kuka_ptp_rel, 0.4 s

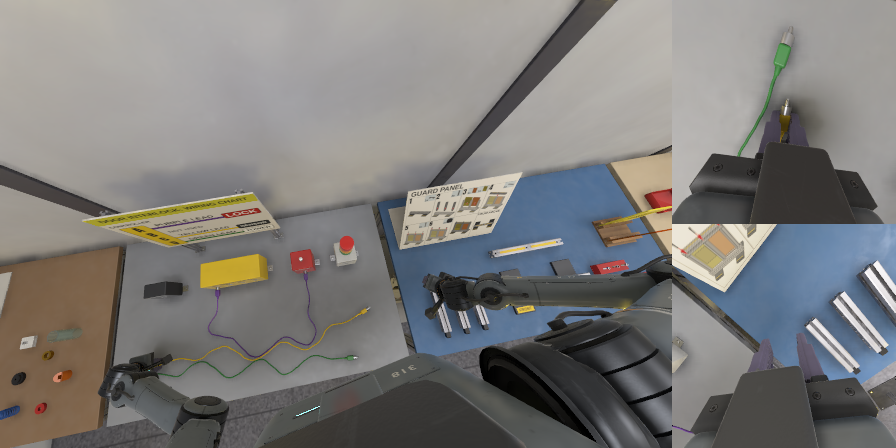R joints -16 76 -59 126 -6 -57 130, 145 -357 935, 16 -16 -97, -69 -72 0, 36. L joints 1 12 61 59 0 -57 23, 210 684 815, 3 23 -97, 99 -11 0, 14. Torso joints 657. Base. Camera 209 -17 1761, 30 -10 -95, -33 -94 0

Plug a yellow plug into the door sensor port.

L: PTP_REL {A1 -2.42, A2 -2.91, A3 0.26, A4 11.93, A5 -7.76, A6 -7.09, A7 -5.30}
L: GRIP(0.2)
